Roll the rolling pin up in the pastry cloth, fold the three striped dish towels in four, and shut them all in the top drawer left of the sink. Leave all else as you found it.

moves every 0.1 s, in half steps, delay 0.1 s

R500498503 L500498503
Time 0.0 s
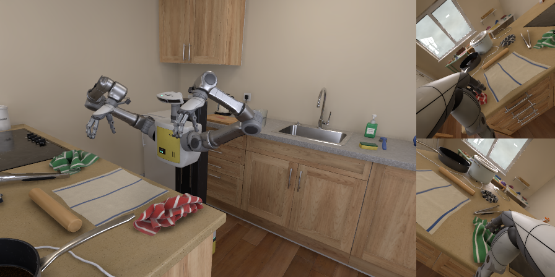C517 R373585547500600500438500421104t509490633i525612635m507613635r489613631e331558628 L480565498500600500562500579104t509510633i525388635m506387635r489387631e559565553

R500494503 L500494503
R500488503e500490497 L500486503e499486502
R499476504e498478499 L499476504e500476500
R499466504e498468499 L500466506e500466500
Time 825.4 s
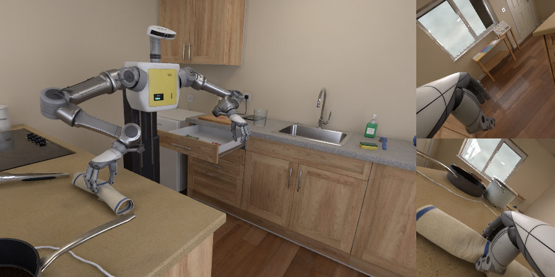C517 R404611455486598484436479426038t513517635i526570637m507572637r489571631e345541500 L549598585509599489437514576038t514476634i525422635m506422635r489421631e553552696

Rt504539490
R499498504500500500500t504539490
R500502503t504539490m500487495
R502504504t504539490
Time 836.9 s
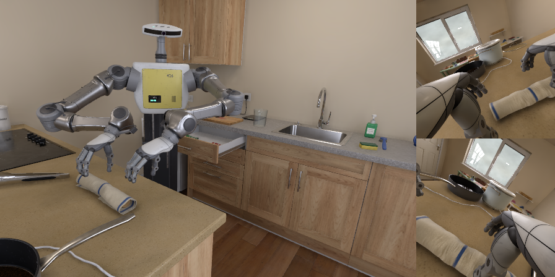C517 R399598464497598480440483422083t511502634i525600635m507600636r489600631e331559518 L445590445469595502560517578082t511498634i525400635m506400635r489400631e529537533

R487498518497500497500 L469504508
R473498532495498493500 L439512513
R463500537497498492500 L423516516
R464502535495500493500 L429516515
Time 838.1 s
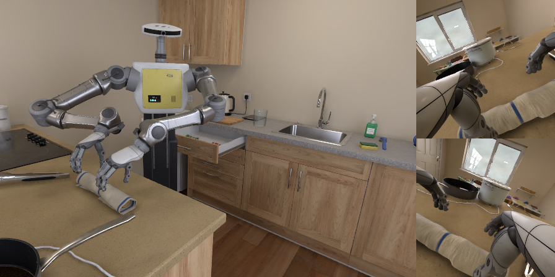C517 R387601476511595472439484422083t511502634i525600635m507600636r489600631e313557533 L419601448470595504561515578082t511498634i525400635m506400635r489400631e510544530

R502518501 L500522500
R499522502 L502524501
R499526502 L500524503501500498500e481504497
R500528500501500498500 L499524502e479502497
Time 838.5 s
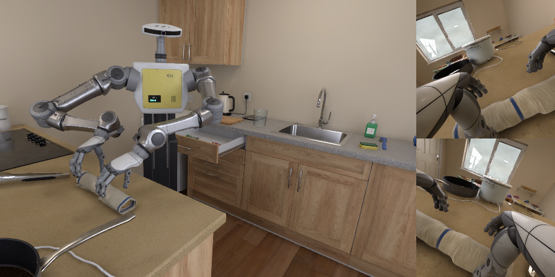C517 R387605475511595472439485422083t511502634i525600635m507600636r489600631e313559534 L418607447470595505561515578082t511498634i525400635m506400635r489400631e507547530

R498532499 L499524502
R498530499e500504503 L500524503
R500518503 L502514504
hold
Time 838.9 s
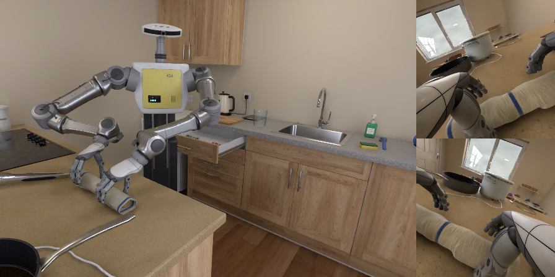C517 R387612474512596473439486422083t511502634i525600635m507600636r489600631e313561536 L418612447471596505561514578082t511498634i525400635m506400635r489400631e504549530

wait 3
R502498501
L502496504
R503498500 L503496505
hold
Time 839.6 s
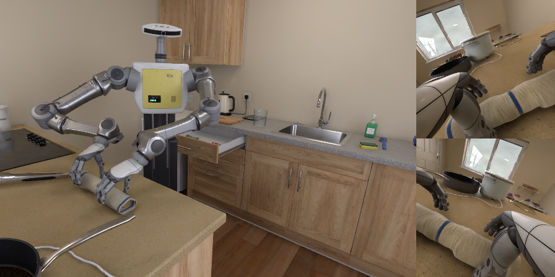C517 R387612475512596473439486422083t511502634i525600635m507600636r489600631e313561536 L418612447471596505561514578082t511498634i525400635m506400635r489400631e504549530

hold
hold
Rt500503500i500496500m500497500r500497500 L500496503t501497500i500503500m500503500r500503500
R498496499t501506500i500494500m500495500r500495500 L500496500501500498500t501495500i500505500m500505500r500505500
R497496497501500498500t501504500i500494500r500495500 L498496499m500505500
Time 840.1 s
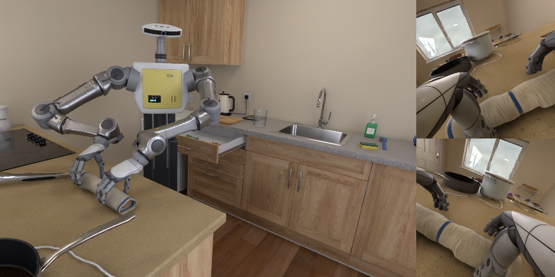C517 R387612474512596473439486422079t511503634i525598635m507598636r489599631e313562535 L418612447471596505561514578079t511497634i525402635m506402635r489401631e505549530

R497498497t501504500i500494500m500495500r500495500 L497496500t501495500i500505500m500505500r500505500
R497498497t501504500m500496500r500496500 L497498500t501495500i500505500m500505500r500504500
R497496497t500501500i500499500m500500499r500497500 L499498502t500497500i500501500m500501500r500506500
R497496497t500507500i500495500m500498499r500495500 L499496502501500498500t500492500i500504500m500502500r500506500
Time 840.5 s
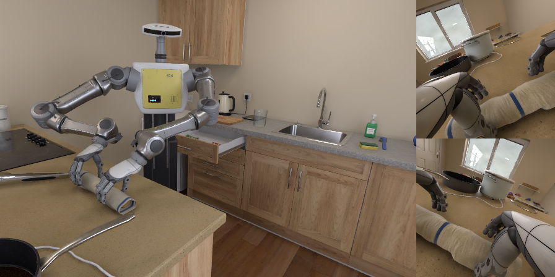C517 R386612473513596474439487422067t512509634i525591635m507592636r489593631e313561536 L417612446472596506561513578067t512491634i525408635m506408635r489407631e502548530

R497496497t500501500i500499500m500499500r500499500 L499496502t500499500i501500500m500501500r500501500
R497498497501500498500t500505500i500497500m500498500r500499500 L497496500t500496500i500503500m500502500r500501500
R498498499t500499500i500502500r500502500 L498498499t500502500i500499500m500501500r500497500
R498498499 Lm500499500
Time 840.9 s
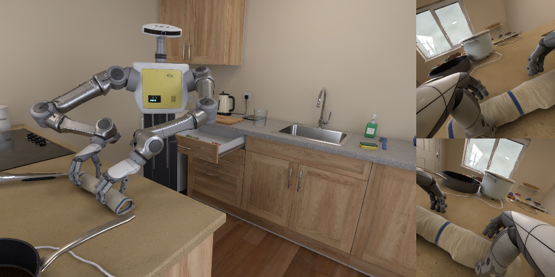C517 R385612472513596474439488422062t512512634i525589635m507591635r489590631e312560536 L417612445472596507561512578062t512487634i525410636m506409635r489411631e501548530

R498496499 L499496502500500500500i500499500m500499500
R497496497 L497496500
R497496497 L497496500
R497498497503500500500 L500496500501500498500
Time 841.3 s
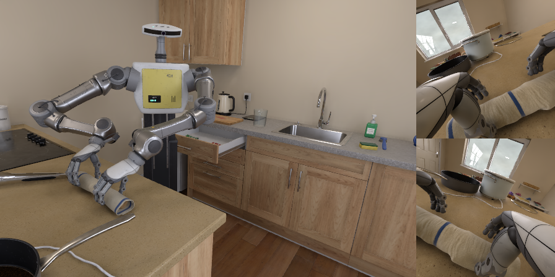C517 R384612471513596474439488422064t512511634i525590635m507591635r489592631e311559536 L416612445472596507561512578064t512489634i525409636m506409635r489409631e499547529

R497498497 L500496500
R497496497 L500496500
R497496497 L499496502
R498496499 L497496500
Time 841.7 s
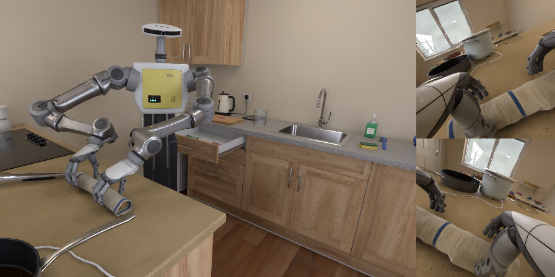C517 R384612470514596476439489422064t512510634i525590635m507591635r489592631e311558536 L416612444473596508561511578064t512489634i525409636m506409635r489409631e497547529

R498498499
R498498499 L500498503
hold
hold
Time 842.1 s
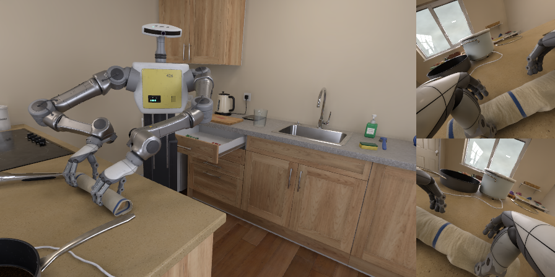C517 R383612469514596476439489422064t512510634i525590635m507591635r489592631e311558536 L415612443473596508562511578064t512490634i525409636m506409635r489409631e495546529

hold
hold
R502500504501500498500t500502500i500498500m500499500r500498500 L502498507501500498500t500498500i500502500m500502500r500502500
R503502505t501505500i500495500m500495500r500495500 L502500507t501495500i500505500m500505500r500505500
R503502505501500498500i500495500r500495500 L502500507501500498500t501495500m500505500
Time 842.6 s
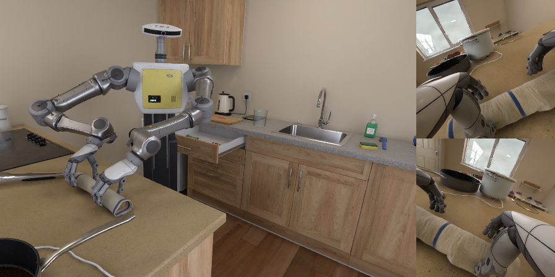C517 R383612469514596476438490422063t512511634i525589635m507590635r489591631e311558536 L415612443474596508562510578062t512489634i525410636m506410635r489410631e495546529

R503502505t501505500i500495500m500495500r500495500 L505502507t501495500i500505500m500505500r500505500
R503502505501500498500t501504500i500496500m500496500r500496500 L505500507501498498500t501496500i500505500m500505500r500504500
R503502505t501504500r500497500 L505502507t500501500i500501500m500501500
R503502505t500503500m500499500r500496500 L503500508501500498500t500493499i500504499m500502499r500505500
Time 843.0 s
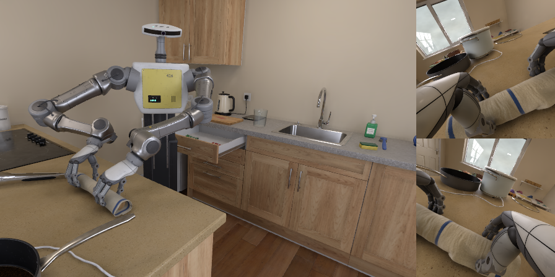C517 R384613470515596477438491422051t513516634i525583635m506584635r489584631e311558536 L416613444475596509561509579050t513483634i525417636m506417635r489416631e495547529

R503502505501500498500t501512499i500493500m500497500r500494500 L503502508t501482498i499510499m500505499r500506500
R503502505t500501500i501500500m500499500r499500500 Lt502472494i499515497m500509498
R503502505i500502500r500502500 L505502507501500498500t501478495i499513498m500508499r500504500
Lt501485497i499510498m500506499r500506499
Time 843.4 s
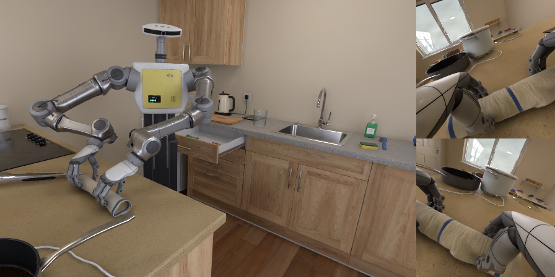C517 R384614471516596478438492422045t514521634i525582635m506582635r488581631e311559536 L416613444475596510561508579041t514477633i525419635m506419635r489419632e495547529

R502500501 Lt500491499i499507500m500504500r500503499
Lt499500500i500503500m500502500r500502499
Lt500501500i500501500m500501500r500501500
Li500502500m500501500
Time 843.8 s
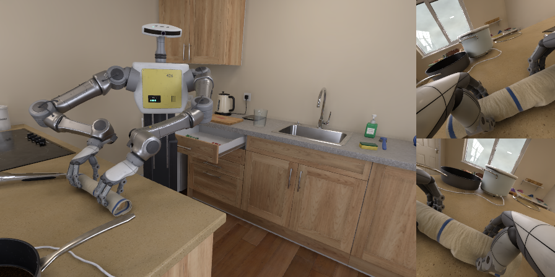C517 R384614471516596478438492422048t513519634i525583635m506582635r489583631e311559536 L416614445476596510561507579043t514479634i525420635m506420635r489420631e495547529

Li500501500
Rt500503500i500497500m500498500r500497500 Lt500494500i500503500m500502500r500501500
Rt501505500i500495500m500496500r500495500 Lt501485498i499508499m500504499r500503499
Rt501505500r500495500 Lt502475494i499514497m500507498r500504499
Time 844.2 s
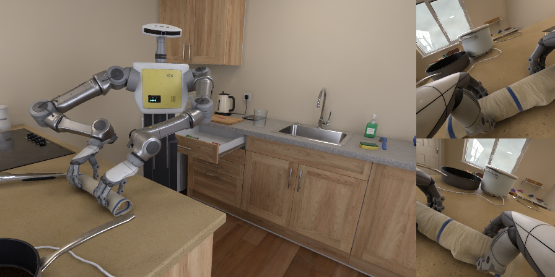C517 R384614471516596478438492422045t514520634i525581635m506581635r489581631e311559536 L417614445476596510561507579042t514479634i525421636m506421635r489421632e495547529

Rt501505500i500495500m500496500r500495500 Lt503470492i499517496m500509498r500504499
Ri500495500m500496500r500495500 Lt503470492
Rt500501500i500494500m500495500r500494500 Lt503470492i498517496m500510498
Ri500499500m500495500r500494500 Lt503469492
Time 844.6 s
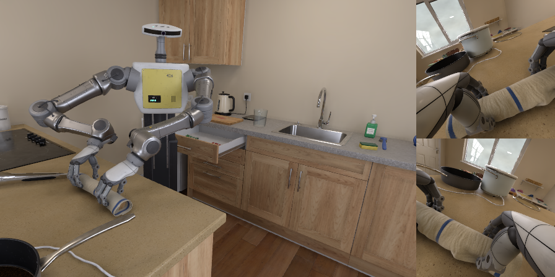C517 R384614471516596478438492422042t513520635i525579636m506578635r489577632e311559536 L417614445476596510561507579040t514478634i526422635m507421636r489421631e495547529

Rm500495500r500493499 Lt503469491i498518496m499510497
Rm500494500r500493499 Lt503468491m499510497
Rm500494500r500493499 Lt503468491
Rt501504499m500493499r500498499 Lt503468491
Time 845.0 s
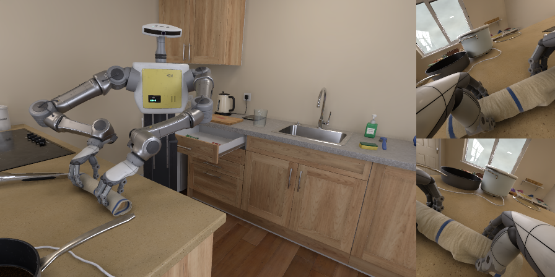C517 R384614471516596478438492422043t513517635i525578636m506574636r489572632e311559536 L417614445476596510562507578040t514479634i525423636m506422636r489422631e495547529

Ri500498500m500498499r500498499 Lt503468491m500511497
Rt501514498i500493499m500496498r500497499 Lt503467491
Rt502525496i499488497m500493497 Lt503468491
Rt503534492i498485495m500489496r500495499 Lt503467491i498518495
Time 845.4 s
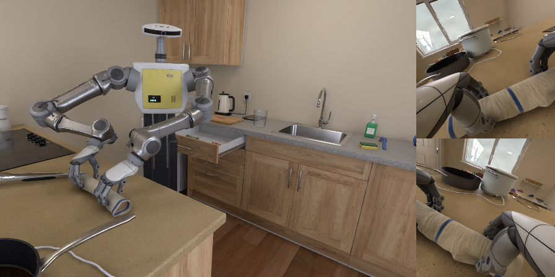C517 R384614471516596478438492422042t513516634i525575636m507573636r489572632e311559536 L417614445476596510561507579040t514479634i526423636m507422636r489422631e495547529

Rt503534492 Lt503467491
Rt503534492i499486496 Lt503468491
Rt503534491i499486496r500495498 Lt503467491
Rt503534491i499485496 Lt504466491r500503499
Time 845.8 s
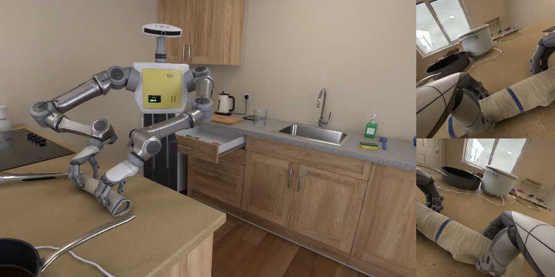C517 R384614471516596478438492422040t513518634i524574635m507573636r489572632e311559536 L417614445476596510561507579040t514480634i526424635m507424635r489423631e495547529

Rt503534491m499488496 Lt504466491
Rt503534491r500495499 Lt504466491
Rt503534492r500496499 Lt504466491r500503500
Rt503534491 Lt504466490
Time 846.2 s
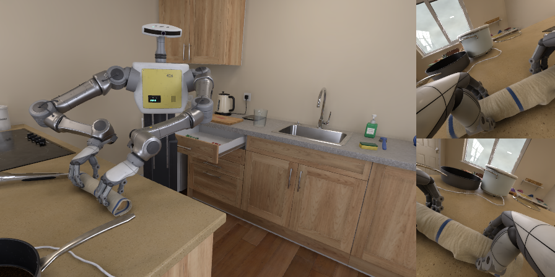C517 R384614471516596478438492422039t513518634i524574635m506573636r489572632e311559536 L417614445476596510561507579039t514480635i526424635m507424635r489423631e496547529

Rt503534491 Lt504466490
Rt503534491i499484495 Lt504466490r500504499
Rt503534491 Lt503467490
Rt503534491 Lt503467490
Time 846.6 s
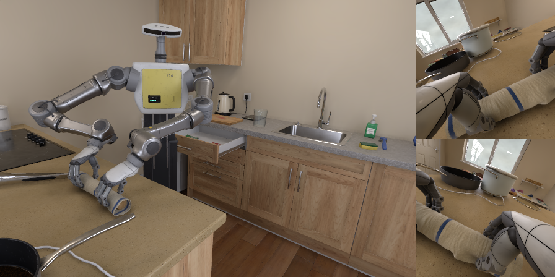C517 R384614471516596478438492422039t513518634i524574635m506573636r489572631e311559536 L417614445476596510561507579039t514479634i526424635m507424635r489423631e495547529

Rt503534491 Lt503467490
Rt503534491 Lt503467490
Rt503534491 Lt504466491
Rt503534491 Lt503467491
Rt503534491 Lt504466491
Rt503534491 Lt504466490m499509497
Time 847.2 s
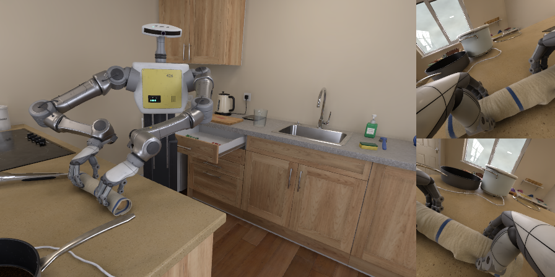C517 R384614471516596478438492422039t513518634i524574635m506573636r489572631e311559536 L417614445476596511561507579039t514479634i525424635m507424635r489424631e495547529

Rt503534491 Lt504466490
Rt503534491 Lt504466490
Rt503534491 Lt504466490m500509497
Rt503534491 Lt504466490
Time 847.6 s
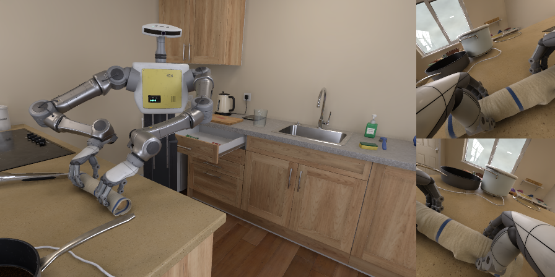C517 R384614471516596478438492422039t513518634i524574635m506573636r489572631e311559536 L417614445476596511561507579039t514479634i525424635m506425635r489424631e495547529

Rt503534491 Lt504466490
Rt503534491 Lt504466490
Rt503534491 Lt504466490
Rt503534491 Lt504466490
Rt503534491 Lt504466490
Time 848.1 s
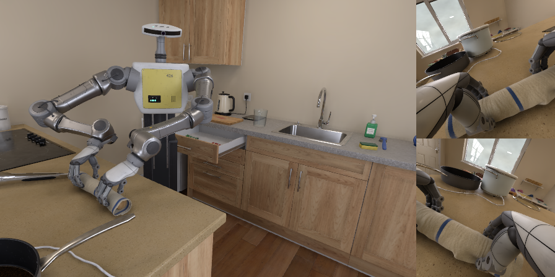C517 R384614471516596478438492422039t513518634i524574635m506573636r489572631e311559536 L417614445476596511561507579039t514479634i526424635m506425635r489423631e495547529

Rt503534491 Lt504466490
Rt503534491 Lt504466490
Rt503534491 Lt504466490
Rt503534491 Lt504466490
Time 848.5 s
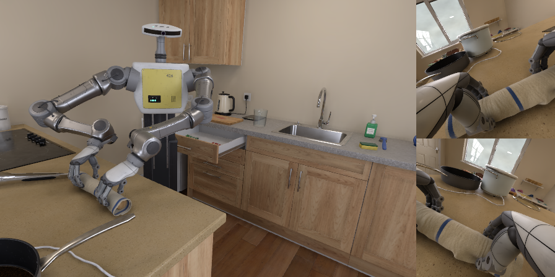C517 R384614471516596478438492422039t513518634i524574635m506573636r489572631e311559536 L417614445476596511561507579039t514479634i526424635m506424635r489423631e495547529

Rt503534491 Lt504466490
Rt503534491 Lt504466490
R502492504t503534491 L500492506t504466490
R502486504t503534491 L500486506499500502500t504466490
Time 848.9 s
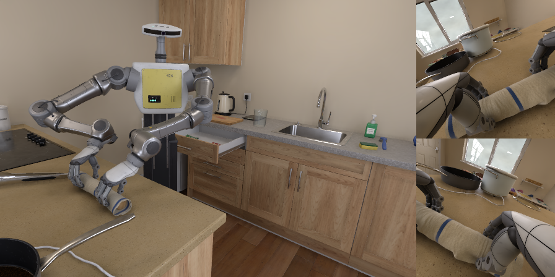C517 R384614471516596478438492422039t513518634i524574635m506573636r489572631e311559536 L417614445476596511562507579039t514480634i525424635m506424635r489423631e495547529

R503480503499500502500t503534491 L502480504497500503500t504466490
R503478503497498503500t503534491 L502478504t504466490
R503476503t503534491e499488492 L502476504497500503500t504466490
R502474504497500500500t503534491e499486492 L500476506t504466490
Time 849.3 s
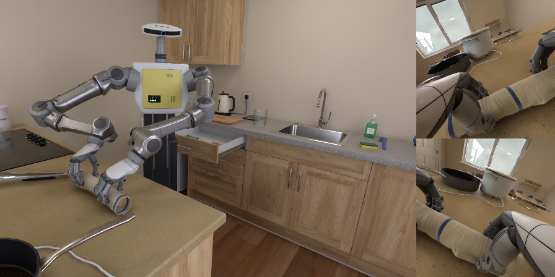C517 R384611471515596477439491422039t513518634i524574635m506573636r489572631e311558536 L417611445474596510562509578039t514479634i525424635m506425635r489424631e498546529

R502472504496500502500t503534491 L500474506496498502500t504466490
R503472505495500503500t503534491 L503472505495498503500t504466490
R503470505493500505500t503534491 L502470507493500505500t504466490
R506470505493500505500t503534491 L505470507493500505500t504466490
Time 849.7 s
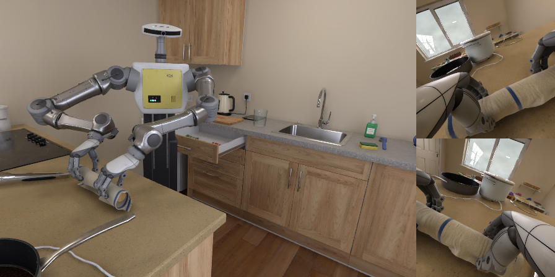C517 R384606471513596475439488422039t513518634i524574635m506573636r489572631e311556535 L417606445473596507561512578039t514479634i526424635m506425635r489423631e502545529

R505466507493500505500t503534491 L503468508493500505500t504466490e518486497
R505464507493500505500t503534491 L503466508493500505500t504466490e518486497
R505462507493500505500t504534491 L503462508495500506500t504466490e517490499
R506460508493500505500t504535491i499484496m500487496 L505462510496500505500t504466490e519496503
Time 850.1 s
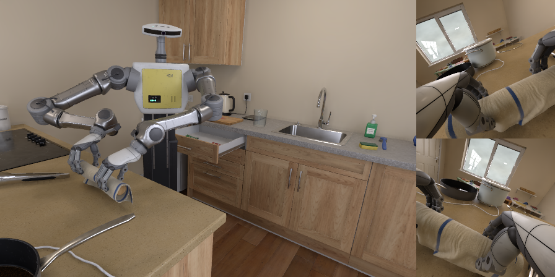C517 R385600471510595470439482423040t513518634i524574635m506573636r489572632e311555533 L417600445469595502561518577039t514479634i526424635m506424635r489423631e507543529

R506460508493500505500t504535491 L506458511493500505500t504466491e520496501
R506458508495498506500t504535491 L506458511493498505500t504466491
R505466507t504536491i498483495 L505468510495500503500t504466490
R503484505499500502500t504536491m500486495 Lt504466490
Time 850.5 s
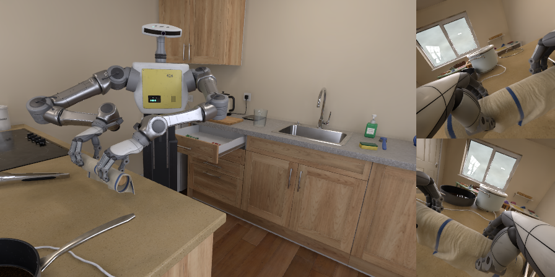C517 R385592472507594466440477424041t513517634i525574635m506574637r489573632e312554531 L418592446466594498560523577039t514479634i525424635m506424635r489423631e513542529

Rt504536491 L502494504t504466490
Rt504537490 Lt504466490
R500496503499500502500t504537490 Lt504466490
Rt504537491 Lt504466490
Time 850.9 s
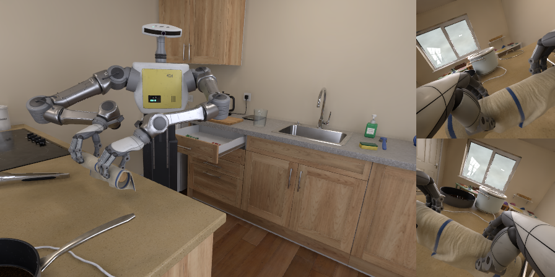C517 R386590473506594466440476424041t513517634i524574635m507574637r489573632e313553531 L418590447465594497560524576039t514479634i525424635m506424635r489424631e514542530

Rt504537491 Lt504466490
Rt504536491 Lt504466491
Rt504537490 Lt504466491
Rt504537490 Lt504466490
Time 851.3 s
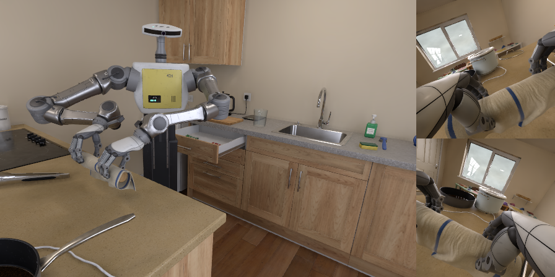C517 R386590473506594465440476424041t513517635i524574635m507574637r489573632e313553530 L418590447465594498560524576039t514479634i525424635m506425635r489424631e514542530

Rt504537490 Lt504466490
Rt504537490 Lt504466490
Rt504537490 Lt504466490
Rt504537490 Lt504466490
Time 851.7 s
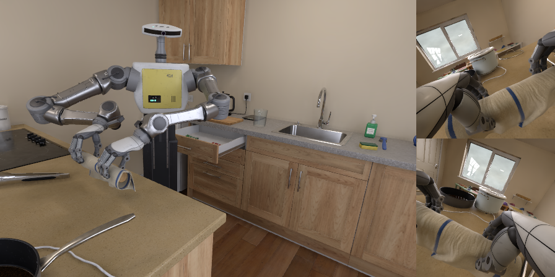C517 R386590473506594465440476424041t513517634i524574635m507574637r489573632e313554530 L418590447465594497560524576039t514479634i525424635m506425635r489424631e514541530

Rt504537491 Lt504466490
Rt504537491 Lt504466490
Rt504537491 Lt504466490
Rt504537490m499485495 Lt504466490
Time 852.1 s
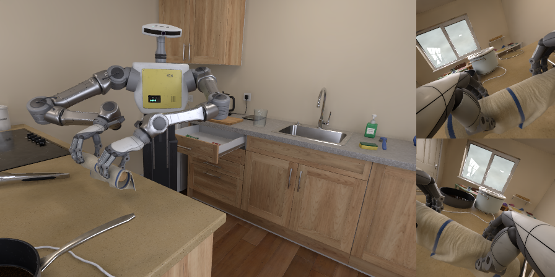C517 R386590473505593465440475424041t513517635i524573635m507574637r489573632e313554530 L418590447465594497560524576039t514479634i525424635m506425635r489424631e514542530

Rt504537490 Lt504466491i498518496
Rt504537490 Lt504466491
Rt504537490 Lt504466490
Rt504537490 Lt504467490m500510497
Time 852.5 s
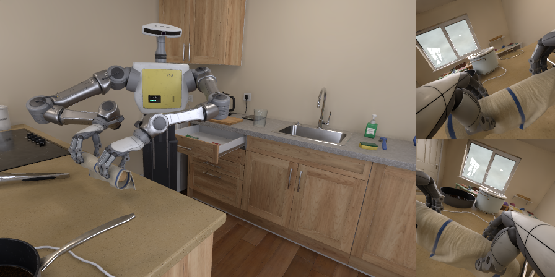C517 R386590473506594466440476424041t513517635i524573635m506574637r489573632e313553531 L418590447465594498560524576038t514478635i525423636m506424636r489423631e514541530

Rt504537490 Lt504466490
Rt504537490 Lt504466490
Rt504537490 Lt504466490
Rt504537490 Lt504466490
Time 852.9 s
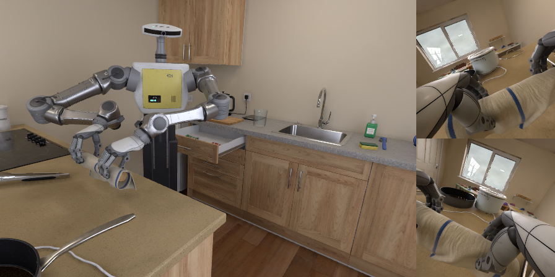C517 R386590473506594465440476424041t513517635i524573635m506574637r489573632e313553531 L418590447465594497560524576039t514479635i525423636m506424636r489423631e514542530

Rt504537490 Lt504466490i498519495
Rt504537490 Lt504466490
Rt504537490 Lt504466490
Rt504537490 Lt504466490
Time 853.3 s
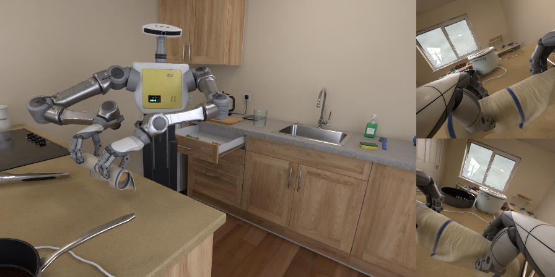C517 R386590473506594465440476424041t513517635i524573635m506574637r489573632e313553531 L418590447465594498560524576039t514479635i525424636m506424636r489424631e514542530

Rt504537490 Lt504466490
Rt504537490 Lt504466490
Rt504537490 Lt504466490
Rt504537490 Lt504466490
